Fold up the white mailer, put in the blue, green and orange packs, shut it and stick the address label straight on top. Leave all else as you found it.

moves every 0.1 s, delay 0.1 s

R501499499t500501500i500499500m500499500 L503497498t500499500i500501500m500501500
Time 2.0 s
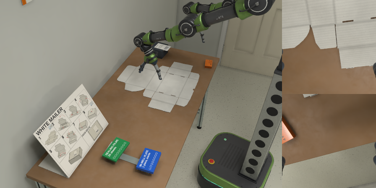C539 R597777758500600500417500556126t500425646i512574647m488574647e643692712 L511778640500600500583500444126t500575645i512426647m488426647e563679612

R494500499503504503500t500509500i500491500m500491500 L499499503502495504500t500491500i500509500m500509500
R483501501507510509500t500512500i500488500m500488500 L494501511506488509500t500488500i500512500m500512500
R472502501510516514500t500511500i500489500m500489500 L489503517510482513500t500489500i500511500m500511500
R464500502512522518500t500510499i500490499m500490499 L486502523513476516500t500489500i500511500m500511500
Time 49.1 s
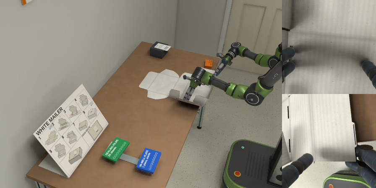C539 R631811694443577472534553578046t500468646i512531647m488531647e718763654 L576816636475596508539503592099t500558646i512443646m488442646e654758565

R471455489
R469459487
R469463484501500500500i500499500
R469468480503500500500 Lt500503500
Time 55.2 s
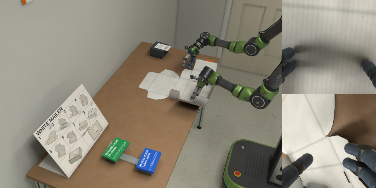C539 R577801698459584464562554556042t500468646i512531647m488524645e680748679 L588816637475596508539503592099t500559646i512443646m488443646e662760562

R508530517501500499500m500506501
R506529512m500508502
R503520506m500507501
hold
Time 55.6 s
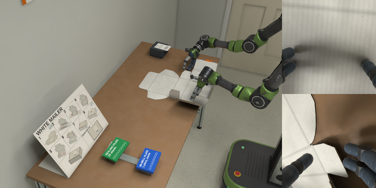C539 R579810703460584464563554556045t500468646i512531647m488530647e678745683 L588816637475596507539503592099t500559646i512443646m488443647e662760562

Lm500502501
hold
hold
R496503491 Lm500502500
R492504481501499500500
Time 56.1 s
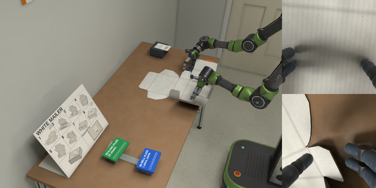C539 R579811703460585465563553557046t500468646i512531647m488531647e678745683 L588816637475596507539503592098t500559646i512443646m488443647e662760562

R489496471506496499500
R488486467512491498500
R489479465519486496500
R490478464523482495500
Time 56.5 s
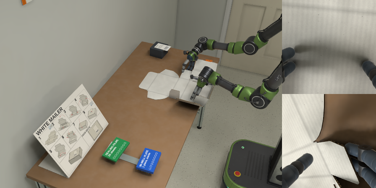C539 R576808693465589471559545567047t500468646i512531647m488532647e677748677 L588816637475596508539503592099t500559646i512443646m488443647e662760562

R489482461526480494500m500499500
R489488459526481494500
R487496458525485493500m500497500
R486504458523489493500 Lm500501500
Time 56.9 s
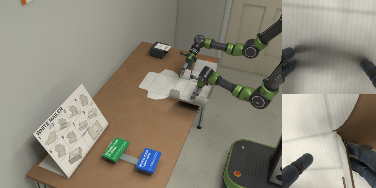C539 R572804680475597493544518588047t500468646i512531647m488532647e674748668 L588816637475596508539503592099t500559646i512443646m488443647e662760562

R485512461519494493500i500500499
R486518465514497495500
R488523471509499497500m500497499 Lm500501501
R491524477
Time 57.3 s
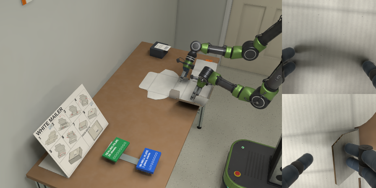C539 R568809669481598510540498592047t500468646i512531646m488532647e669746661 L588816637475596508539503592099t500559646i512443646m488443646e662760562

R495519486m500496499
R498511493500500500500
Rm500498500
Lt500503499
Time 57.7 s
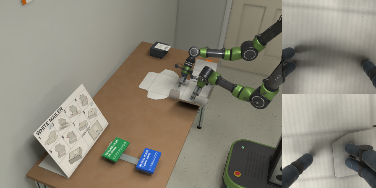C539 R566814665482598512539496592046t500468646i512531646m488531646e667745659 L588816637474596507539503592099t500559646i512443646m488443647e662760562

hold
hold
R507491508498500499500t500505500i500496501m500495501
R515481516496500499500 Lt500503500
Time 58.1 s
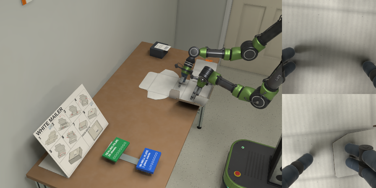C539 R567813665482598512539496592045t500469646i512530646m488530646e667745659 L588816637474596507539504592099t500559645i512443646m488443647e662760562

R521475525495500498500t500505500i500495500m500495500
R525477529495500497500t500505500i500494500m500495500
R524483529t500505500i500494500m500495500 Lm500499500
R522490527498500497500t500505500i500495500m500495500 Lm500500499
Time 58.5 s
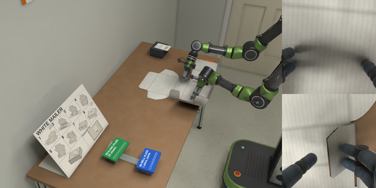C539 R574806674485599507539500592031t500475646i512524647m488524647e672748663 L588816637474596507539504592099t500559645i512443646m488443647e662760562

R516495522t500505500i500494500m500495500 Lm500500499
R511497517499500498500t500505500i500494500m500495500 Lm500500501
R507499513t500505500i500494500m500495500 Lm500500501
R506500511t500505500i500494500m500495500 Lt500503501
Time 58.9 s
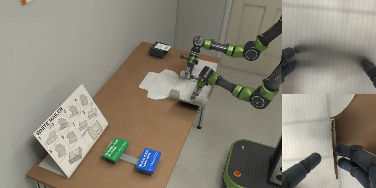C539 R578805680487599505539500592019t500481646i512517647m488518647e674749666 L588816637474596507539503592099t500559645i512443646m488443647e662760562

R504500508t500505500i500494500m500495500
Rt500505500i500494500m500495500
Rt500505500i500494500m500495500 Lt500503500
Rt500505500i500494500m500495500
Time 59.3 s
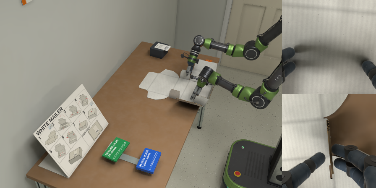C539 R579805682487599505539500592007t500487646i512511647m488513647e675749666 L588816637475596508539503592098t500559646i512443646m488443647e662760562

R500500500t500505500i500494500m500494500
Rt500505500m500494500
Rt500500499i500499499m500494500
Rt500506497i500493497m500496498 Lt500503499
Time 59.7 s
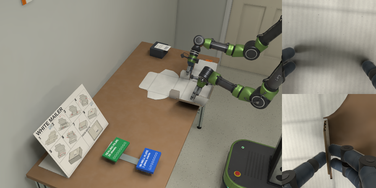C539 R579805682487599505539500592000t500490646i512508648m488508648e675749666 L588816637475596508539503592098t500558646i512443646m488443647e662760562

Rt500513493i500489494m500492495
R502500500500500501500t500518490i500486493m500489493 Lm500500499
R509499496502500504500t500517491m500489494
R518498492503500507500t500516492
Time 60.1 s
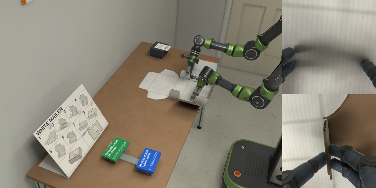C539 R580805682486599506539500592000t500492644i512506647m488507646e676750666 L588816637475596508539503592099t500559645i512443646m488442646e662760562

R526499487504501509500
R529502485504501509500 Lm500500501
R529507484504502509500
R527511483504502509500 Lt500499501
